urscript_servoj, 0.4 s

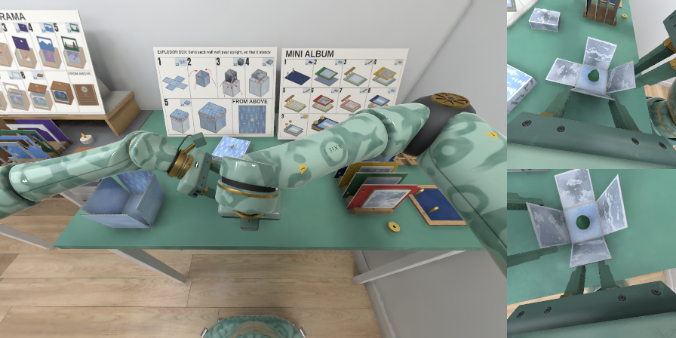R joints 103 10 -95 124 -143 113 80, 376 4 887, 26 -1 -97, -5 -100 -1, 24. L joints 80 51 -80 114 -90 54 -56, 461 67 883, -1 -77 -64, -100 1 0, 66. Torso joints 231. Base. Head 0 49. Camera 192 0 1262, 66 0 -75, 0 -100 0
servoj([1.8045, 0.1808, -1.6496, 2.1679, -2.4919, 1.9754, 1.3923]) # right
rq_move(200) # right
servoj([1.4006, 0.8951, -1.3910, 1.9960, -1.5676, 0.9507, -0.9740]) # left
rq_move(101) # left
set_torso([0.231])
set_base([0.000, 0.000, 0.0000])
set_head([-0.0022, 0.8485])

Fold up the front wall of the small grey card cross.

servoj([1.8297, 0.2245, -1.6282, 2.0309, -2.4278, 1.9232, 1.2406]) # right
servoj([1.4009, 0.8938, -1.3904, 1.9932, -1.5624, 0.9552, -0.9808]) # left
rq_move(127) # left
set_base([0.000, 0.000, 0.0002])
set_head([-0.0045, 0.8486])
